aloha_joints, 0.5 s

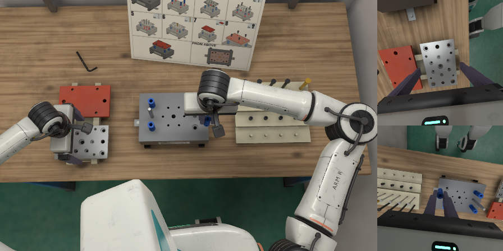R joints 94 37 -89 108 -86 93 -103, 424 -134 177, 0 -1 -100, 10 99 -1, 19. L joints 84 56 -98 107 -97 79 -43, 434 269 65, 0 0 -100, -100 10 0, 128. Torso joints 381. Base. Camera 178 -46 1104, 25 -3 -97, -12 -99 1
[1.471, 0.979, -1.709, 1.872, -1.690, 1.383, -0.758, 1.00, 1.637, 0.639, -1.555, 1.881, -1.501, 1.615, -1.797, 0.15, 0.381, 0.000, 0.000, 0.000]

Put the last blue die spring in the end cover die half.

[1.470, 0.980, -1.709, 1.871, -1.690, 1.381, -0.759, 1.00, 1.551, 0.540, -1.603, 1.826, -1.598, 1.534, -1.756, 0.13, 0.381, 0.000, 0.000, 0.000]
